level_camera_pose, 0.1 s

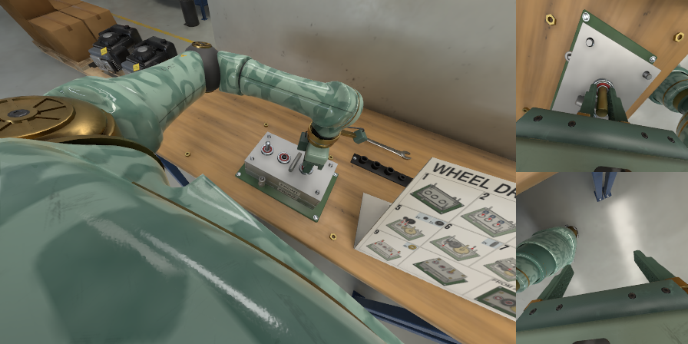R 445 410 -355, 1 100 -1, 77 -1 -64, 110. L 146 429 269, 0 100 0, -29 0 -96, 20. Base. Head 40 60. Camera 540, 0 87 50, 100 0 0
R611603161501600499577499436110 L536607317500600500471500404020 B500500500 E500500

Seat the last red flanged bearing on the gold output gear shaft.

L536602317500600500471500404020
